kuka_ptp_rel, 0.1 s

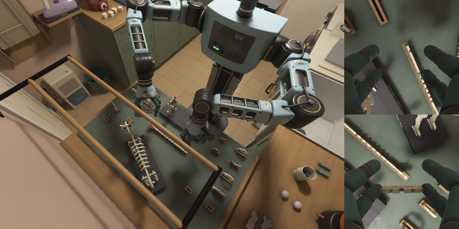R joints 105 46 -110 102 -90 50 -74, 561 -117 1039, 37 33 -87, 66 -75 0, 51, tips 19 -34 131, 19 33 131, -19 36 131, -19 -35 131. L joints 91 31 -92 96 -107 90 41, 533 128 1019, 25 16 -96, 89 -42 16, 54, tips 19 35 131, 19 -35 131, -19 -35 131, -19 35 131. Torso joints 751. Base. Camera 778 194 1661, -39 -30 -87, -63 78 1

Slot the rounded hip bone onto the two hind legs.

R: PTP_REL {A1 -0.26, A2 -1.55, A3 1.05, A4 -0.04, A5 1.18, A6 0.47, A7 -2.07}
R: GRIP(51.5)
L: PTP_REL {A1 -0.87, A2 -0.36, A3 0.67, A4 -3.02, A5 1.55, A6 -0.26, A7 0.59}
L: GRIP(54.8)
